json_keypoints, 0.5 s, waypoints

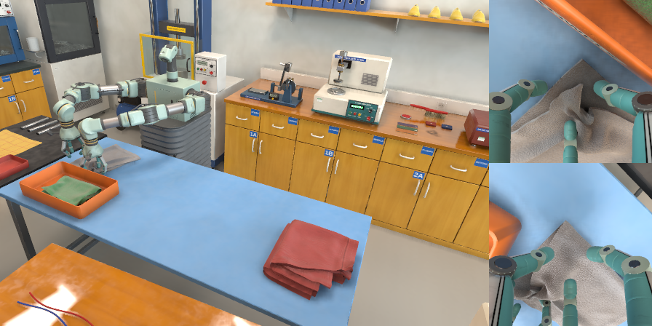R 608 -210 73, -1 1 -100, -99 -12 1, 47, tips 0 -31 147, 27 15 147, -27 15 147. L 618 -51 23, 0 0 -100, 90 -43 0, 65, tips 0 41 147, 35 -20 147, -35 -20 147. Base. Camera 1616 1232 940, -79 -36 -50, -45 89 5
{"right": {"points": [609.3, -210.2, 193.0, 641.6, -205.5, 72.8, 575.1, -213.5, 73.3], "thumb": [0.0, -31.5, 146.7], "index": [27.5, 15.4, 146.9], "middle": [-27.5, 15.5, 146.5]}, "left": {"points": [617.4, -50.6, 143.3, 656.2, -69.5, 23.4, 579.3, -32.6, 23.1], "thumb": [0.0, 40.7, 146.8], "index": [35.1, -20.1, 147.0], "middle": [-35.2, -20.3, 146.7]}, "base": [0.0, 0.0, 0.000]}

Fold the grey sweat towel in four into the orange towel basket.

{"right": {"points": [614.1, -210.9, 191.2, 647.0, -205.9, 71.1, 580.6, -214.4, 71.2], "thumb": [0.0, -30.8, 146.7], "index": [26.7, 15.6, 146.8], "middle": [-26.8, 15.6, 146.4]}, "left": {"points": [616.4, -51.0, 143.7, 655.5, -68.9, 23.8, 578.8, -32.0, 23.6], "thumb": [0.0, 40.2, 146.8], "index": [34.8, -19.8, 147.0], "middle": [-34.7, -19.4, 146.0]}, "base": [0.0, 0.7, 0.000]}
